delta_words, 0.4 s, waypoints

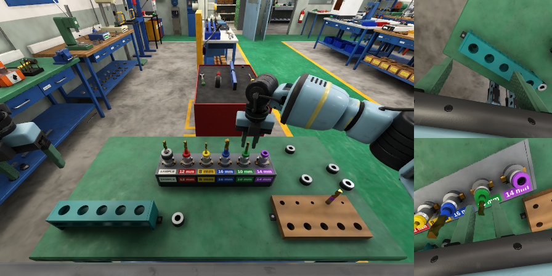R 149 405 417, 0 100 1, 98 0 -17, 26. L -439 339 259, -1 100 1, 94 0 35, 90. Base. Head 0 42. Camera 600, 0 67 74, 100 0 0

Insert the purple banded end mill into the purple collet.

R right 48 up 31 near 22 tipleft 1 open 14 L right 1 B500500500
